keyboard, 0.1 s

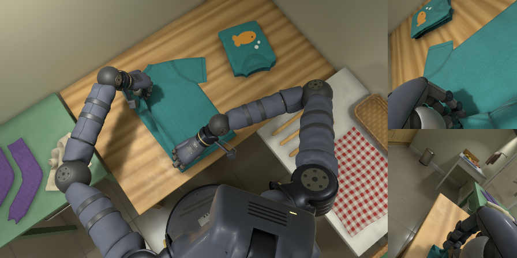R -31 1144 178, -24 96 -17, -77 -30 -56, 0, tips 12 50 120, 21 54 125, 5 58 126, -12 51 122, -28 53 109. L -187 1100 428, -14 98 -11, -80 -17 -58, 0, tips 17 -55 118, 29 -53 125, 4 -54 125, -12 -49 122, -27 -51 110. Base. Camera 1990, 0 96 26, 100 0 0

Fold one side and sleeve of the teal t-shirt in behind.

R> d1 f2 w2 little 1 -1 0 L> d6 f5 w4
